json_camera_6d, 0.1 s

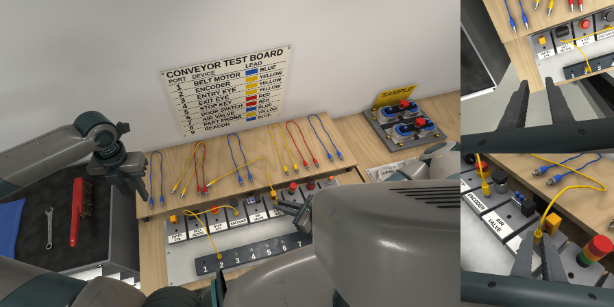R 192 204 979, -60 -5 80, 59 -69 41, 14. L -269 126 718, 7 67 74, 100 -8 -2, 30. Base. Camera 1861, -6 -54 -84
{"right": {"position": [0.192, 0.204, 0.979], "rotation": [-0.532, -0.719, -0.448, 0.595, -0.693, 0.406], "gripper": 0.014}, "left": {"position": [-0.269, 0.126, 0.718], "rotation": [-0.048, -0.736, 0.675, 0.996, -0.084, -0.021], "gripper": 0.030}, "base": [0.000, 0.000, 0.000]}

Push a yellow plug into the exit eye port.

{"right": {"position": [0.193, 0.209, 0.987], "rotation": [-0.539, -0.720, -0.438, 0.595, -0.693, 0.407], "gripper": 0.001}, "left": {"position": [-0.269, 0.125, 0.718], "rotation": [-0.048, -0.735, 0.676, 0.996, -0.084, -0.021], "gripper": 0.030}, "base": [0.000, 0.000, 0.000]}
